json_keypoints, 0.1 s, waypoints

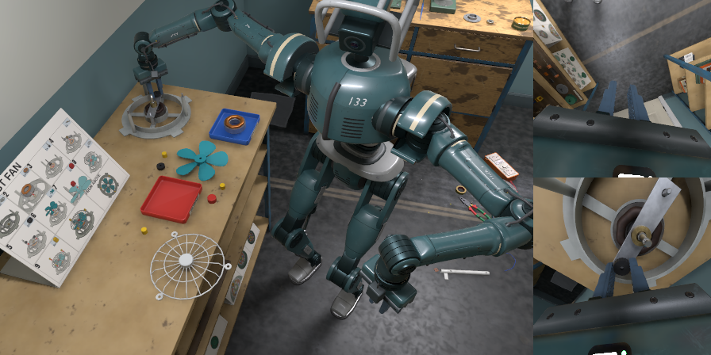R 224 -726 69, 0 0 -100, 99 -17 0, 26. L 429 366 149, 0 0 -100, 20 98 0, 20. Base. Camera 903 475 1065, -48 -45 -75, -67 74 -2
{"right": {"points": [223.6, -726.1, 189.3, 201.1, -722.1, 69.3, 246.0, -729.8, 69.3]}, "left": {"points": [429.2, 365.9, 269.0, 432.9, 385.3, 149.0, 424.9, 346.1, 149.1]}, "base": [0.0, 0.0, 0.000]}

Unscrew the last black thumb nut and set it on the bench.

{"right": {"points": [224.0, -725.8, 188.7, 199.8, -737.4, 68.7, 247.9, -714.0, 68.6]}, "left": {"points": [429.3, 366.5, 269.1, 433.0, 385.8, 149.1, 425.0, 346.6, 149.1]}}
